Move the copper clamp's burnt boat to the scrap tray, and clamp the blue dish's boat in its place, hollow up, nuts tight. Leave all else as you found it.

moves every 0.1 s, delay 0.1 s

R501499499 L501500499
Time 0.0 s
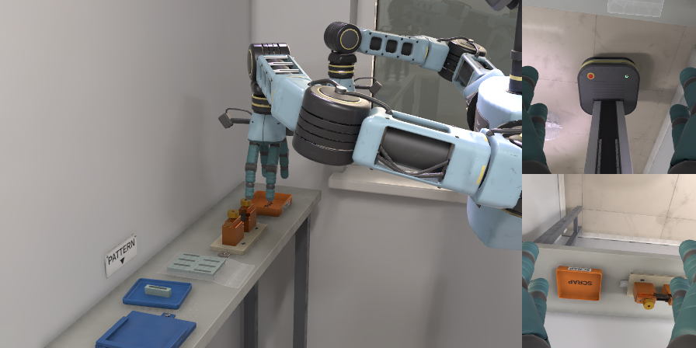C518 R544595632500600500476500403112t519434631i519566631m481566631r481434631e617555649 L501596548500600500524500597112t519566631i519434631m481434631r481566631e521551475

R501497499 L501498499
R501492499e499492500 L501493499e500493501
R501484499e499484500 L501484498e500485501
R501476498e499476500 L501476498e500477501
R501469498e498471500 L501469498e500472501
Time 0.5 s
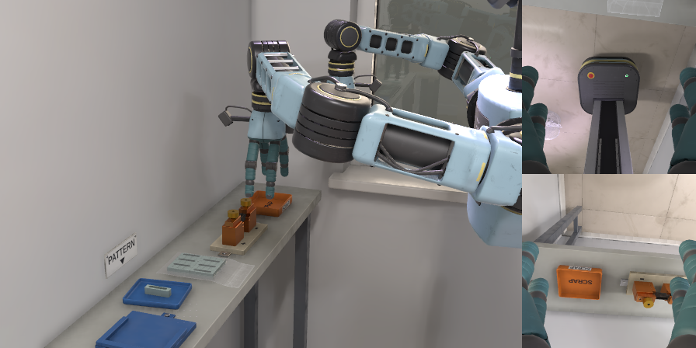C518 R544591632500600500476500403112t519434631i519566631m481566631r481434631e617551649 L501592548500600500524500597112t519566631i519434631m481434631r481566631e521548475

R501464498e498468499 L501464499e501469502
R501466499e498469500 L501466499e501470502
R501469499e499470500 L501469499e500471502
R501470499e499470500 L501470499e500471501
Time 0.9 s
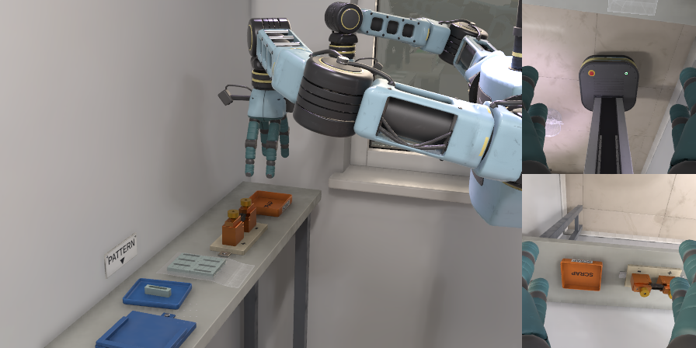C518 R544581632500600500476500403112t519434631i519566631m481566631r481434631e617542649 L501583548500600500524500597112t519566631i519434631m481434631r481566631e521538475

R501469499e499469500 L501469499e500470501
R501468498e499468500 L501469498e500470501
R501469498e499469500 L501469498e500470501
R501470498e499469500 L501470498e500471501
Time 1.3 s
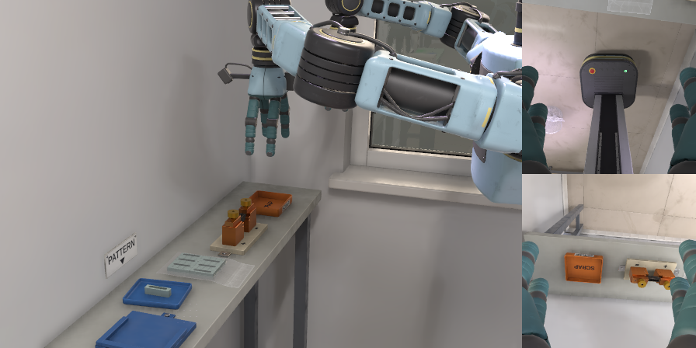C518 R544570632500600500476500403112t519434631i519566631m481566631r481434631e617532649 L501572548500600500524500597112t519566631i519434631m481434631r481566631e521528475

R501471499e499470500 L501471499e500471501
R501473499e499470500 L501473499e500472501
R501478499e500473500 L501478499e499475501
R501485499 L501486498
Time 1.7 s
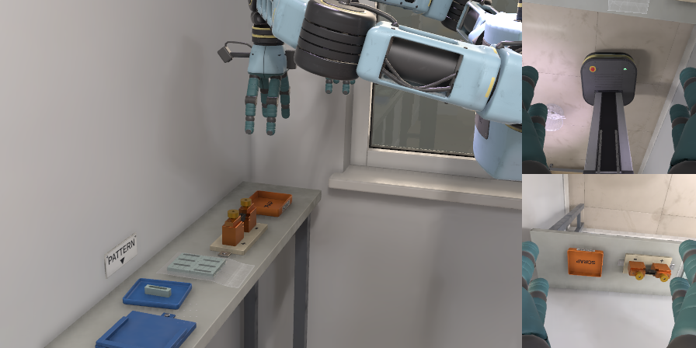C518 R544563632500600500476500403112t519434631i519566631m481566631r481434631e617523649 L501564548500600500524500597112t519566631i519434631m481434631r481566631e521519475

L501493498
hold
hold
hold
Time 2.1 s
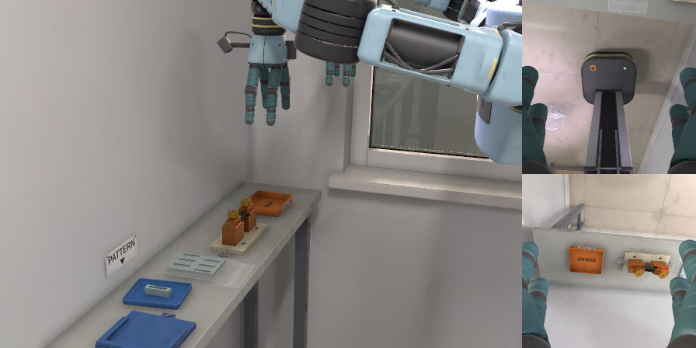C518 R544560632500600500476500403112t519434631i519566631m481566631r481434631e617521649 L501562548500600500524500597112t519566631i519434631m481434631r481566631e521517475

R501499498 B503504506
B509514521
B516527539
B522538555
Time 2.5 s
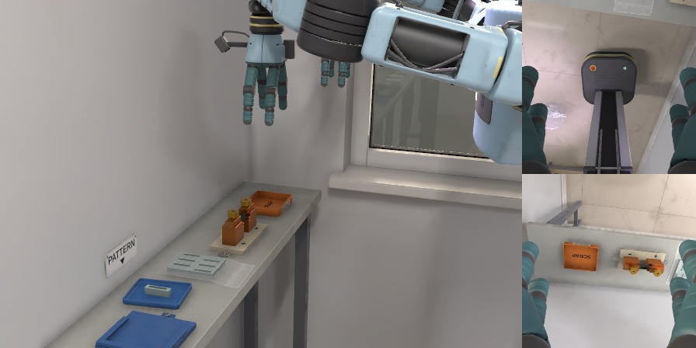C518 R531561622500600499483499401112t519434631i519566631m481566631r481434631e605520644 L494561535500600499517501599112t519566631i519434631m481434631r481566631e519517465

B525545564
B527548568
B525545563
B521537553
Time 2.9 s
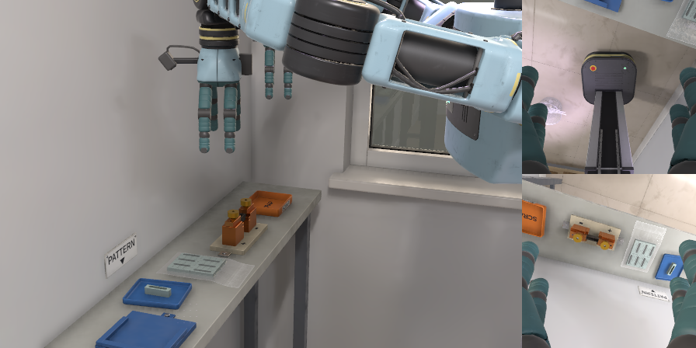C518 R500560588501600501500501400112t519434631i519566631m481566631r481434631e568520623 L478562497501600500500500600112t519566631i519434631m481434631r481566631e517517431

B514525537
B507512519
hold
hold
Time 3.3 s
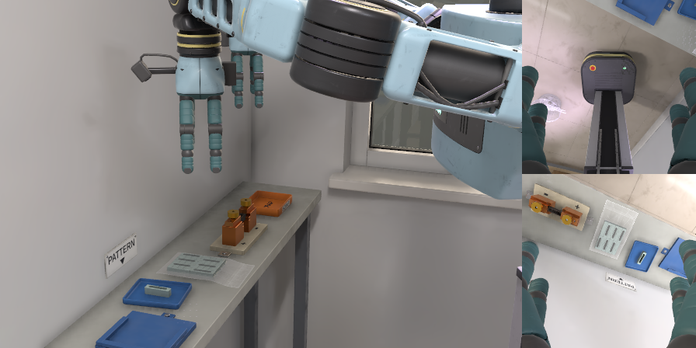C518 R491560575500600500507500400112t519434631i519566631m481566631r481434631e556521614 L476562482500600500493500600112t519566631i519434631m481434631r481566631e518517419

hold
hold
hold
hold
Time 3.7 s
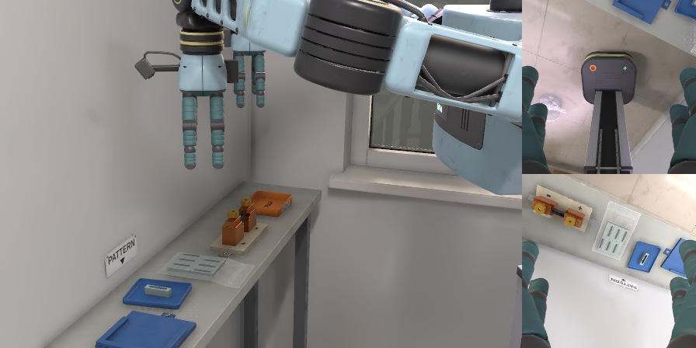C518 R491560576500600500507500400112t519434631i519566631m481566631r481434631e556520614 L476562483500600500493500600112t519566631i519434631m481434631r481566631e518517419

hold
hold
hold
hold
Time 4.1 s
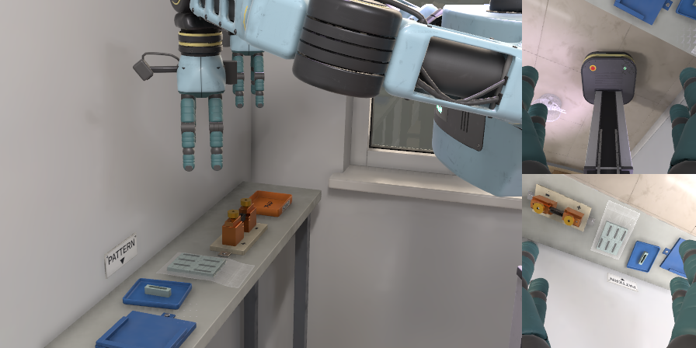C518 R492560576500600500507500400112t519434631i519566631m481566631r481434631e556521614 L476562483500600500493500600112t519566631i519434631m481434631r481566631e518517419

hold
R499506504500514500500t500503500i500497500m500497500r500503500
R497514511500529500500t500512500i500488500m500488500r500512500
R496522518500544500500t500512500
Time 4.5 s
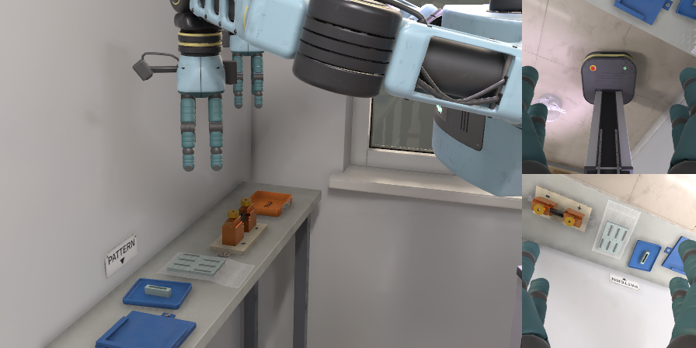C518 R491563578500600500490500401101t519442632i519559632m481559632r481441632e557522614 L476562483500600500493500600112t519566631i519434631m481434631r481566631e518517419

R496526521500551500500t500511500i500489500m500489500r500511500
R497527521500554500500t500511499i500490499m500490499r500510499
R498527520501555500500t500511500i500489500m500489500r500511500
R499527520501556500500t500511500i500489500m500489500r500511500
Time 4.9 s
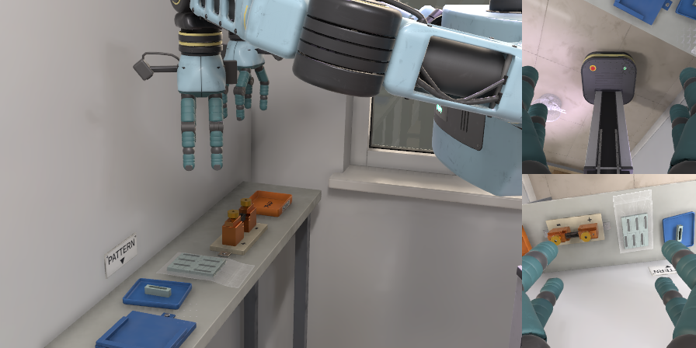C518 R489572585501600500436500423074t519456631i519546631m481546631r481454631e559526616 L476562483500600500493500600112t519566631i519434631m481434631r481566631e518517419

R500527519501556500500t500512500i500488500m500488500r500512500
R501527518500556501500t500512500i500489500m500489500r500511500
R502527517501556501500t500512500i500489500m500489500r500511500
R502527516501556500500t500507500i500488500m500488500r500512500
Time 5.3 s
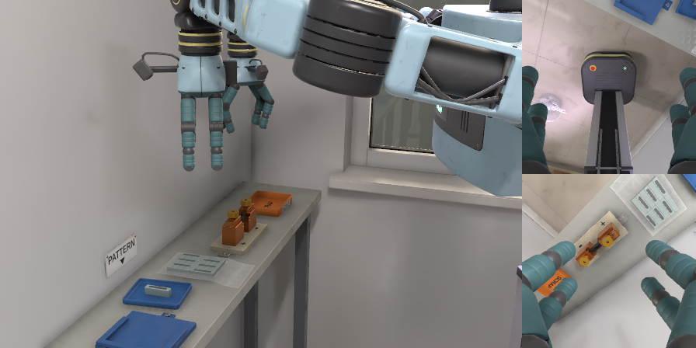C518 R489580590500600500406500467050t519469631i519535631m481535631r481465631e561530617 L476562483500600500493500600112t519566631i519434631m481434631r481566631e518517419

R502527514500556500500t500505500i500494500m500494500r500506500
R502527513500556500500t500504500i500494500m500494500r500506500
R502527511500556501500t500504499i500494499m500494499r500506499
R502527510501556500500t500513496i500480494m500480494r500520494
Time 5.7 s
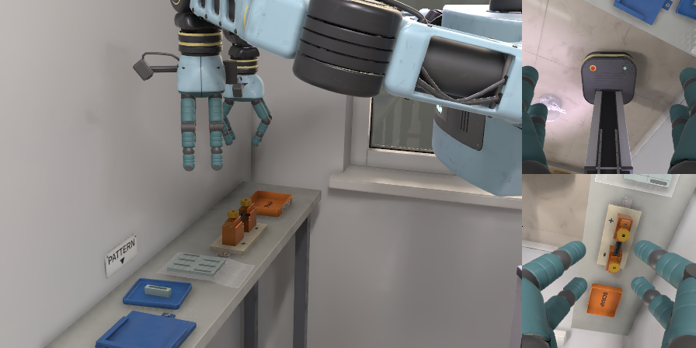C518 R490590595500600500406501535033t519476631i519525631m481525631r481475631e563532617 L476562483500600500493500600112t519566631i519434631m481434631r481566631e518517419

R501527509501556500500t500501500i500498500m500498500r500502500
R500527508500556500500t500497501i500503501m500503501r500497501
R499527507500556501500
R498527506500556501500
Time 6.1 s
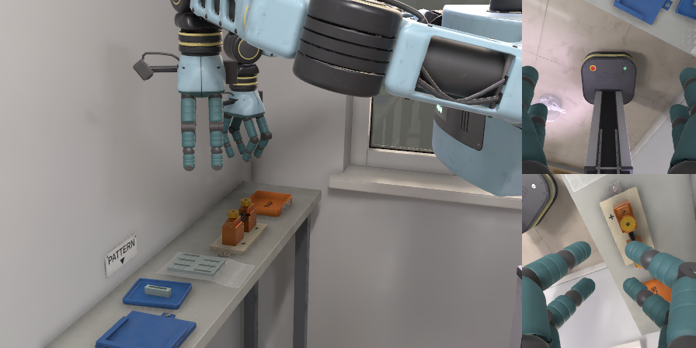C518 R489599598501600499443501582032t519476631i519524631m481524631r481476631e563533617 L476562483500600500493500600112t519566631i519434631m481434631r481566631e518517419

R498527505501555500500
R497527504501555500500
R495526504500553500500
R495523503500548501500
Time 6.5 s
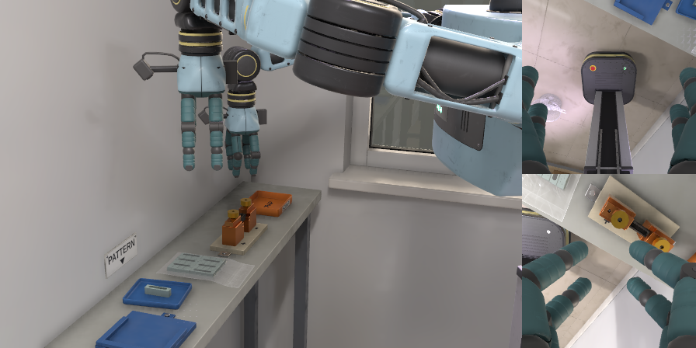C518 R488607600501600500493500600033t519475631i519524631m481524631r481476631e560533616 L476562483500600500493500600112t519566631i519434631m481434631r481566631e518517419

R495519503500541501500
R497513502501528501500
hold
hold
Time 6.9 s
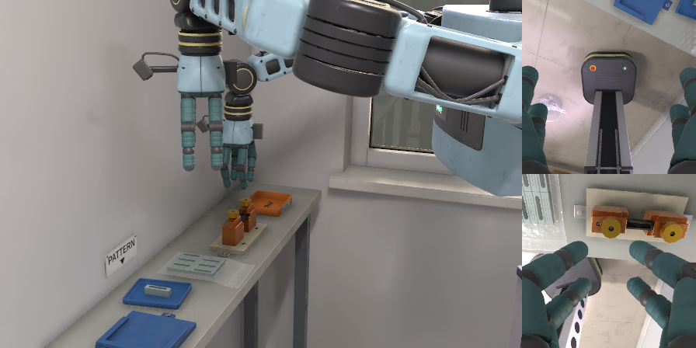C518 R486612601500600500530500596033t519475631i519525631m481525631r481475631e558533616 L476562483500600500493500600112t519566631i519434631m481434631r481566631e518517419

hold
hold
R501499499500500500500
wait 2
R503512497500509500500
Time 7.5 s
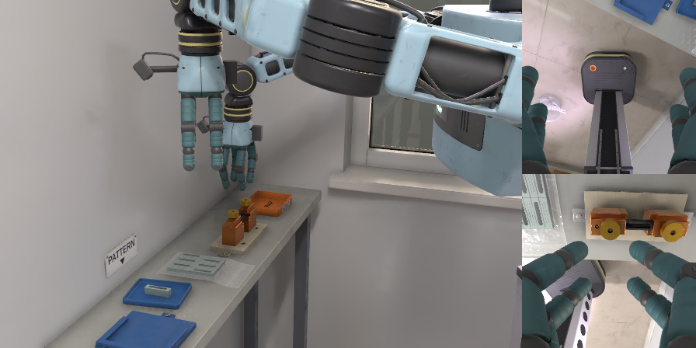C518 R486612601500600500530500595033t519475631i519525631m481525631r481475631e558533616 L476562483500600500493500600112t519566631i519434631m481434631r481566631e518517419

R504524495500519500500
R504533494500525500500
R503534495500527500500e488507496 Le500500501
R502531494500530500500
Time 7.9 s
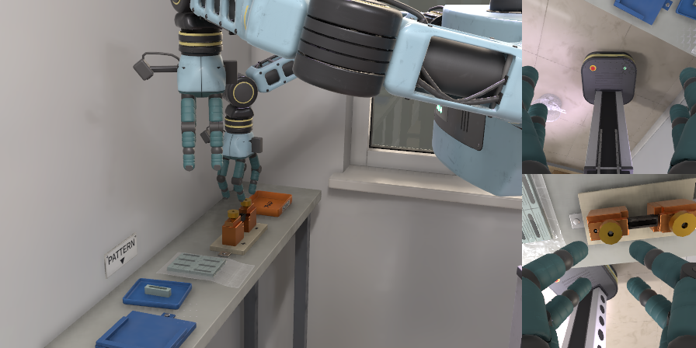C518 R487622599501600500554500584033t519475631i519525631m481525631r481475631e555534615 L476562483500600500493500600112t519566631i519434631m481434631r481566631e518517419

R501527494500533500500
R499522494500534501500
R498517495500532501500t500506500i500494500m500494500r500506500
R498511497500523501500t500503500i500495499m500495499r500505499
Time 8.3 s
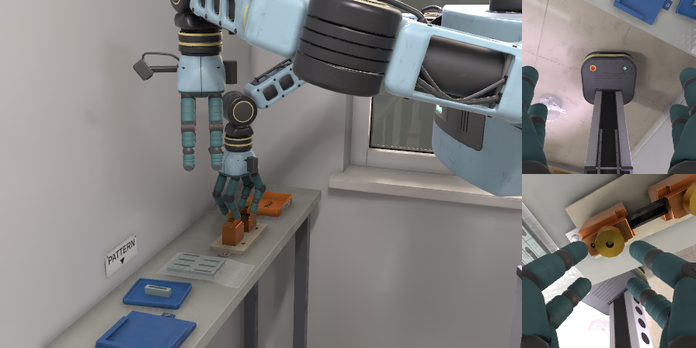C518 R486629598500600500580500560028t519478631i519522631m481522631r481478631e551536614 L476562483500600500493500600112t519566631i519434631m481434631r481566631e518517419

R500506498t500513496i500480493m500480493r500520493
Rt500505500i500495500m500495500r500505500
Rt500498501i500502501m500498502r500502502
Rt500504499i500493498m500498500r500502500
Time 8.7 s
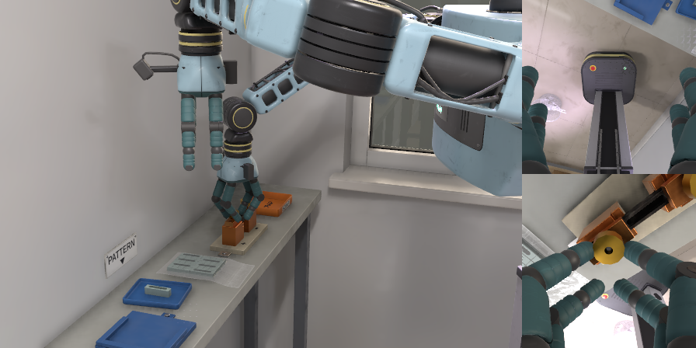C518 R486630598500600500584500554023t519481631i519520631m481514630r481486630e551536613 L476562483500600500493500600112t519566631i519434631m481434631r481566631e518517419

Rt500516493i500474488m500479489r500521489
Rt500526486i500461476m500465476r500535476
Rt500527485i500459472m500469476r500531476
R502499501500487500500t500528485i500458471m500471478r500529478
